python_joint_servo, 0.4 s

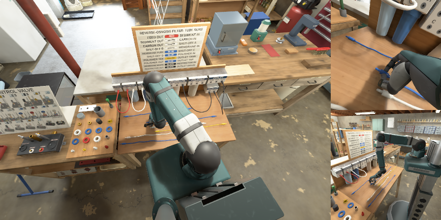R joints -13 76 114 -49 32, 491 129 22, 4 34 -94, 98 -21 -3, 2, tips 20 33 107, 19 55 109, 6 45 63. Torso joints 843. Base. Head -18 58. Camera 5 152 980, 50 -16 -85, -31 -95 0
arm.servo_j([-0.223, 1.325, 1.982, -0.855, 0.561])
arm.gripper.move(0.002)
arm.move_thumb(0.020, 0.033, 0.107)
arm.move_index(0.019, 0.055, 0.109)
arm.move_middle(0.006, 0.045, 0.063)
torso.move(0.843)
base.move(0.000, 0.000, 0.000)
head.move(-0.314, 1.017)

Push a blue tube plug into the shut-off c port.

arm.servo_j([-0.161, 1.166, 2.067, -0.665, 0.877])
arm.gripper.move(0.000)
arm.move_thumb(0.018, 0.035, 0.103)
arm.move_index(0.021, 0.044, 0.101)
arm.move_middle(0.006, 0.045, 0.061)
